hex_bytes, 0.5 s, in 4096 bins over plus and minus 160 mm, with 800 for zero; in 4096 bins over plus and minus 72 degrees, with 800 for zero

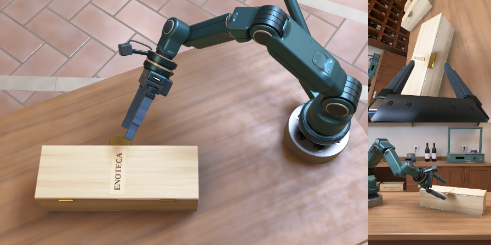R -105 876 413, -44 53 -72, -18 74 65, 80. Camera 999, 2 90 44, 100 -2 0

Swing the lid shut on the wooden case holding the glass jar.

8E381269E8018047FE010
